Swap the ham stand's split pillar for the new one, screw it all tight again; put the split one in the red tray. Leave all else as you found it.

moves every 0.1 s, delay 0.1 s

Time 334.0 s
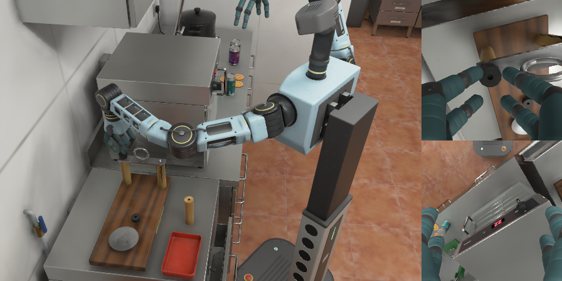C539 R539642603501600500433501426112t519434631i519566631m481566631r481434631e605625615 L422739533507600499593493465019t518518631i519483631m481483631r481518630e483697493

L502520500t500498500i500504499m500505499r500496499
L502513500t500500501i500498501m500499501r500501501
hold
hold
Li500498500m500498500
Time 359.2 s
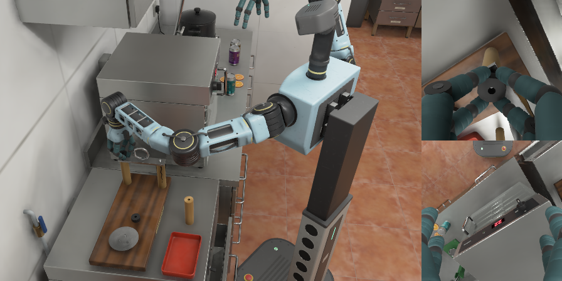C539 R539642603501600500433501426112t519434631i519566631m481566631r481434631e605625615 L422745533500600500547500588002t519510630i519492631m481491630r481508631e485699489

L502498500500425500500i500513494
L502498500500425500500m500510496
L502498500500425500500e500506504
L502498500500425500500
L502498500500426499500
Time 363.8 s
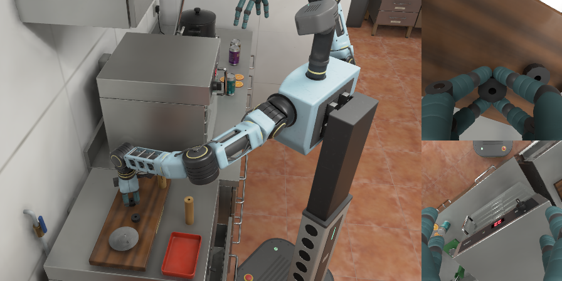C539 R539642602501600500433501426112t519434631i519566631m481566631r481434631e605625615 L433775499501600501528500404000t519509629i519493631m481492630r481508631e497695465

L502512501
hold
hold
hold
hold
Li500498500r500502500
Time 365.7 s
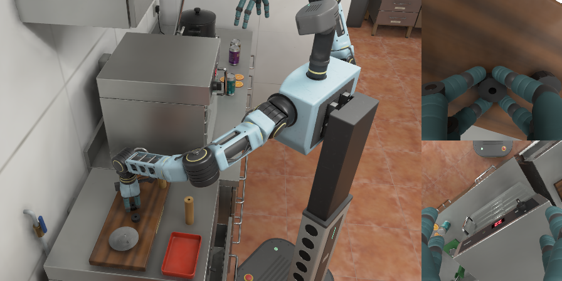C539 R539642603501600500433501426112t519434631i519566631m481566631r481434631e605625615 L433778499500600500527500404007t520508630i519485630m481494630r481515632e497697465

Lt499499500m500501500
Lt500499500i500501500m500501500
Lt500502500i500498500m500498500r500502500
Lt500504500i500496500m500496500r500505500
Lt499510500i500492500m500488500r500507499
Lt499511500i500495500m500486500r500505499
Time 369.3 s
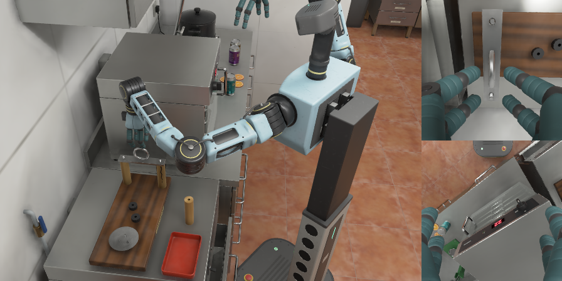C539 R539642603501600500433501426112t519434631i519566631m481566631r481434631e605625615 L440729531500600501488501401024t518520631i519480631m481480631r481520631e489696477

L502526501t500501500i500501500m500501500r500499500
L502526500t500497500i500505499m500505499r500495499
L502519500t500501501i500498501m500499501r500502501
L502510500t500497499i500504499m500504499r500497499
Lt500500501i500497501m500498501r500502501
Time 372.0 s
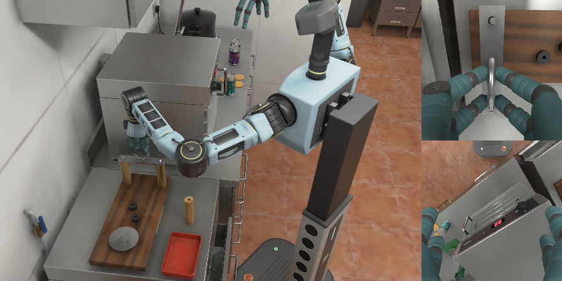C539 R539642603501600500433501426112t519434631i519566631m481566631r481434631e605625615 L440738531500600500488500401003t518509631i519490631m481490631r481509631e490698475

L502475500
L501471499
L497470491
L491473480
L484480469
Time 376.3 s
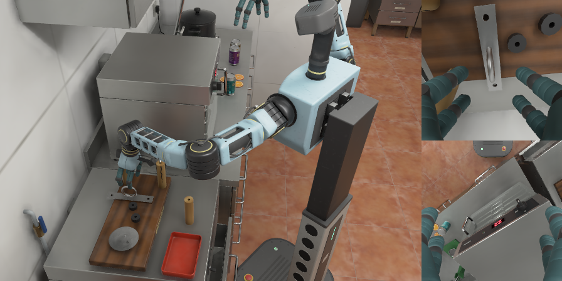C539 R539642602501600500433501426112t519434631i519566631m481566631r481434631e605625615 L433753510474596509465499406050t518533631i519467631m481467631r481533631e502680460

L530494495514528528500
L530497496517529527500
L528499497519527525500
L524500497519524522500
L520501497517520520500
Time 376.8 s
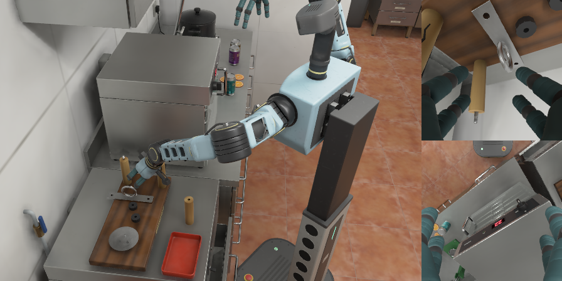C539 R539642603501600500433501426112t519434631i519566631m481566631r481434631e605625615 L443752510454579540435501424050t518533631i519467631m481467631r481533631e520664452

L518503498516518518500
L518505502516519516500e546576472
L519507507518520514500e543580482
L520509510521523514500e538585494
L522510512525525515500e533590506
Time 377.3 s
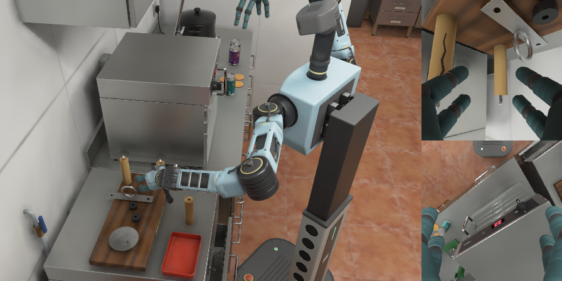C539 R539642602501600500433501426112t519434631i519566631m481566631r481434631e605625615 L450754510453556568418501443050t518533631i519467631m481467631r481533631e538691442

L523511514528527515500
L524511515530527514500
L521509512527524511500
L517507509521519508500
L511504505514513505500
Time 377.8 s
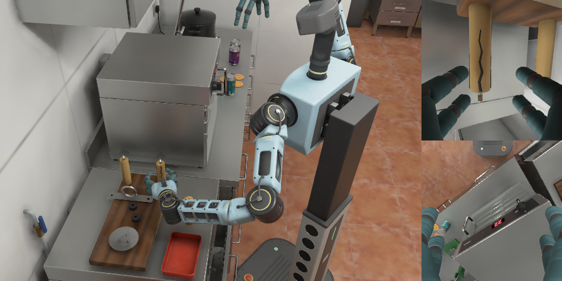C539 R539642603501600500433501426112t519434631i519566631m481566631r481434631e605625615 L458757515474518595403501474050t518533631i519467631m481467631r481533631e542719449

L507502503
hold
hold
hold
hold
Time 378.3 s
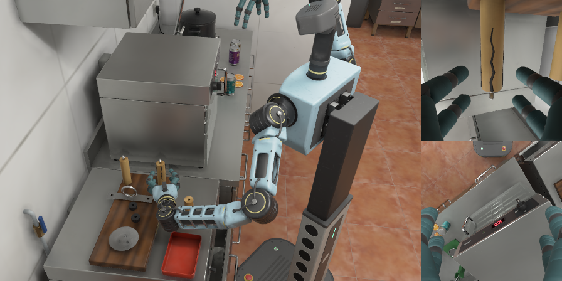C539 R539642603501600500433501426112t519434631i519566631m481566631r481434631e605625615 L460758516480512597402500480050t518533631i519467631m481467631r481533631e541721450

hold
hold
L501500500
L501500500
hold
L501500500
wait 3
L500499506t500499500i500501500m500501500r500499500
L499500513500501500500t500495499i500508498m500508498r500492499
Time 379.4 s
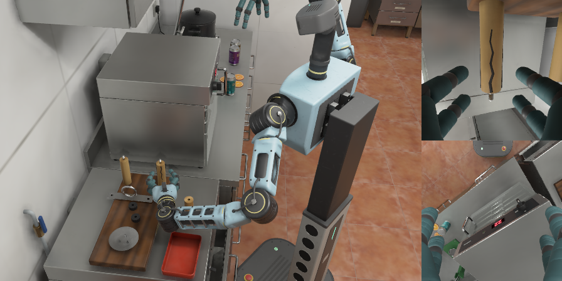C539 R539642603501600500433501426112t519434631i519566631m481566631r481434631e605625615 L459758516480512597402500480050t518533631i519467631m481467631r481533631e540722451

L497501521t500497500i500503500m500503500r500497500
L497502526t500494499i500510498m500510498r500490498e495514510
L497502526t500500501i500498501m500499501r500501501e500522515
L498502523e504526518
L499500515i500496501m500496501r500504501e503520514
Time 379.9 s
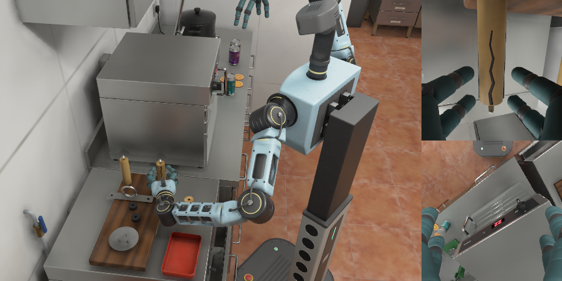C539 R539642603501600500433501426112t519434631i519566631m481566631r481434631e605625615 L458759525481512597402500481039t518529631i519473631m481473631r481527630e539727455

L500499508t500501500
hold
hold
hold
hold
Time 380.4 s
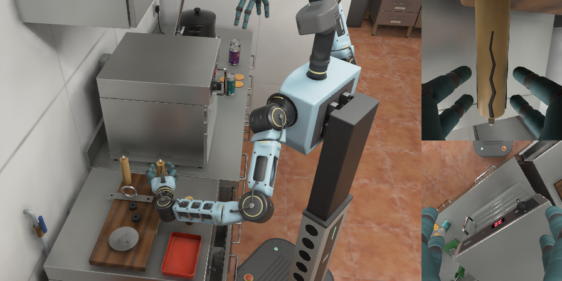C539 R539642603501600500433501426112t519434631i519566631m481566631r481434631e605625615 L457759527481512597402500481044t518530631i519470631m481470631r481530631e539730457

Lt500495500i500505500m500505500r500495500
hold
Lt500495500i500505500m500505500r500495500
Lt500495500i500506500m500506500r500495500
Lt500495500i500506500m500506500r500495500
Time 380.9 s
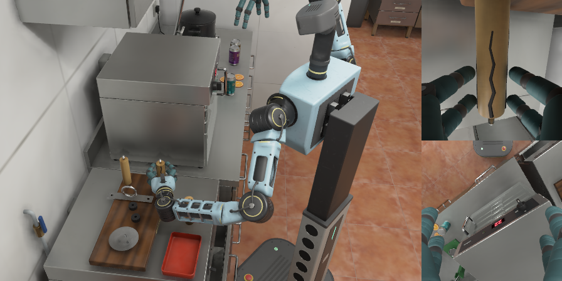C539 R539642603501600500433501426112t519434631i519566631m481566631r481434631e605625615 L457759527481512597402500481033t518525631i519476631m481475631r481525631e539730457

Lt500495500i500506500m500506500r500495500
Lt500499500i500503500m500502500r500495500
Lt500496498i500506498m500506498r500495498
Lt500492497i500513496m500513496r500488496
Lt500487496i500519493m500519493r500482494
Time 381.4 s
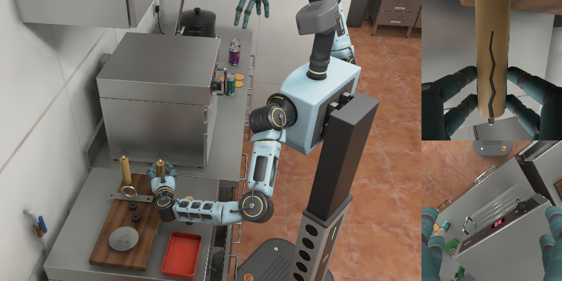C539 R539642603501600500433501426112t519434631i519566631m481566631r481434631e605625615 L457759527481512597402500481027t518522631i519479631m481479631r481522631e539730457

Li500519493m500519493r500482494
hold
L502494500
L502486500e499488491
L502474500e497477484
L502464500e496469480
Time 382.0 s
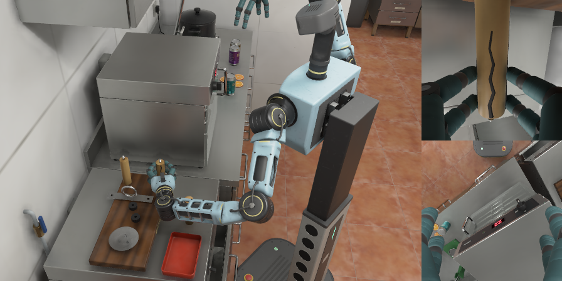C539 R539642603501600500433501426112t519434631i519566631m481566631r481434631e605625615 L457755527481512597402500480025t518521631i519479631m481479631r481521631e539727454

L502456500
L502453501500500500500
L502451501
L502451501
L502451501e503485492
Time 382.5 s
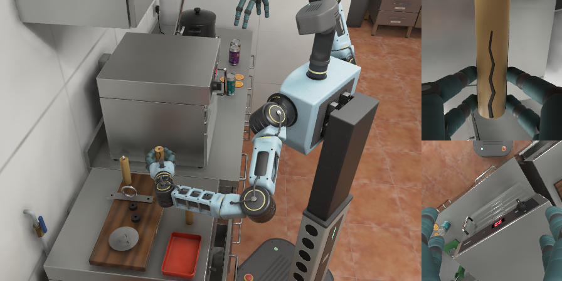C539 R539642603501600500433501426112t519434631i519566631m481566631r481434631e605625615 L457738527481513597402500480025t518521631i519479631m481479631r481521631e539716448

L502451500e502487494
L502452500e501488495
L502454500e500488495
L504457495497501500500e500485494
L507460486492503499500
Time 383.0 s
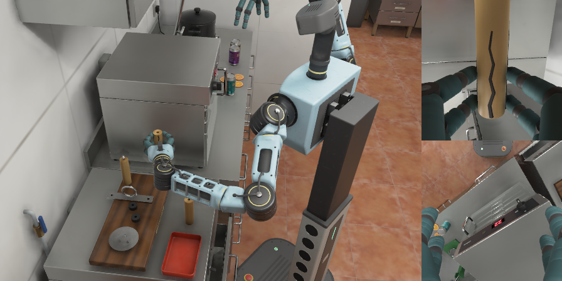C539 R539642603501600500433501426112t519434631i519566631m481566631r481434631e605625615 L457719527481514597402500480025t518521631i519479631m481479631r481521631e540710445

L511471473484506498500
L516488460476508497500
L519503450470510497500
L521511445466511497500e504469494
L521515443465512498500e502473496
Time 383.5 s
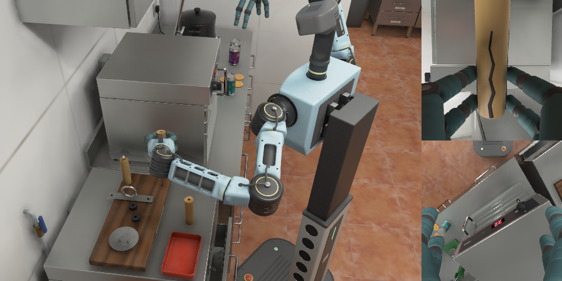C539 R539642602501600500433501426112t519434631i519566631m481566631r481434631e605625615 L464716509493548587400499492025t518521631i519479631m481479631r481521631e542698442

L522517443464512498500e502475497
L522518443464512499500e502477498
L522518443463512501500
L522519442463513502500
L523523442463513503500
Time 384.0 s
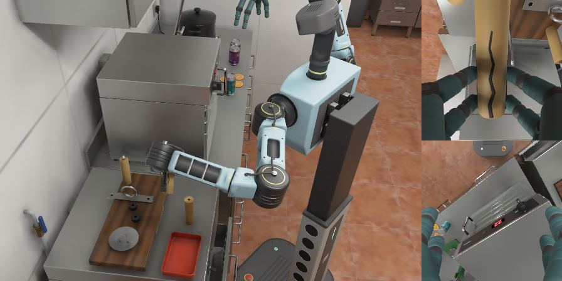C539 R539642603501600500433501426112t519434631i519566631m481566631r481434631e605625615 L472723488503581558400499507025t518521631i519479631m481479631r481521631e544689441

L523530444465512504500
L522537447467511505500e521487500
L519546453470510505500e522493500
L517554460474509505500
L514559467479508504500
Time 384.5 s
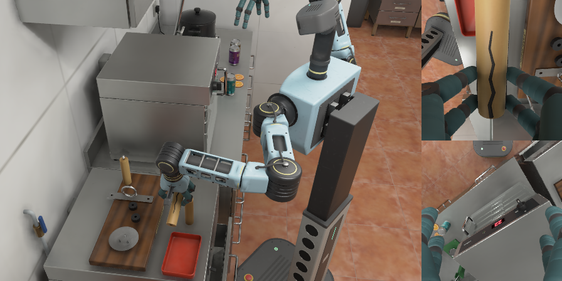C539 R539642603501600500433501426112t519434631i519566631m481566631r481434631e605625615 L479739467503598517402499522025t518521631i519479631m481479631r481521631e552684441

L512562475484506504500
L509556482488504503500e502503500
L507546488492503503500
L505531493495502502500
L504517496
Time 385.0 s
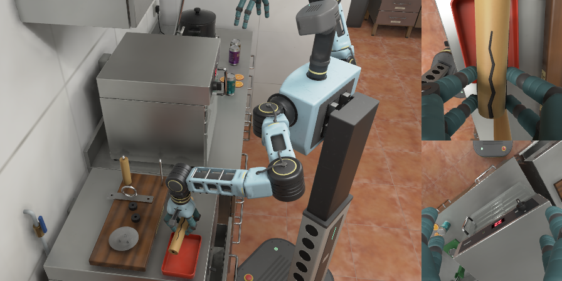C539 R539642602501600500433501426112t519434631i519566631m481566631r481434631e605625615 L482760459500600501404500528025t518521631i519479631m481479631r481521631e553684441

hold
hold
hold
hold
L501508501
L501517501
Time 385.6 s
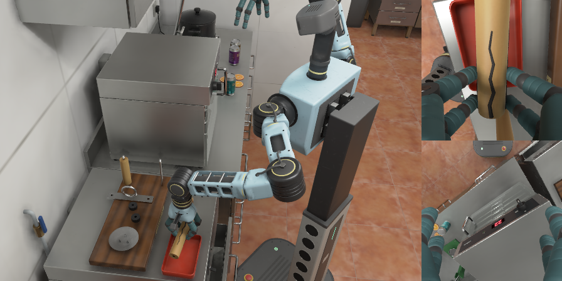C539 R539642603501600500433501426112t519434631i519566631m481566631r481434631e605625615 L482762459500600500404500528025t518521631i519479631m481479631r481521631e553684441

L501529501
L501537501e486510499
L501537501e486511499
L501532501e488510501
L501524500e489508501
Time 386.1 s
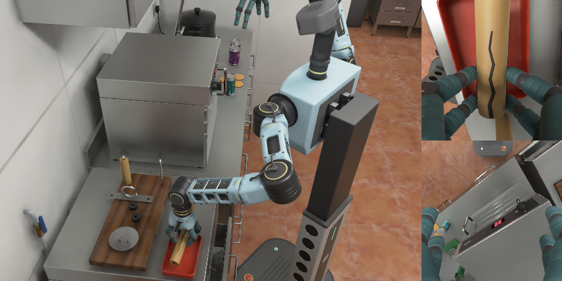C539 R539642602501600500433501426112t519434631i519566631m481566631r481434631e605625615 L482776459500600500404500528025t518521631i519479631m481479631r481521631e549687441

L502518500e493505500
L502514500e493506501
L502513500
L501512501t500490497i500519492
L501512500
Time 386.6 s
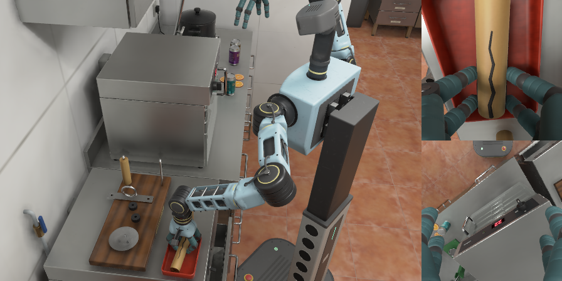C539 R539642603501600500433501426112t519434631i519566631m481566631r481434631e605625615 L482782459500600500404500528025t518521631i519479631m481479631r481521631e546689441

hold
L501505500
hold
hold
hold
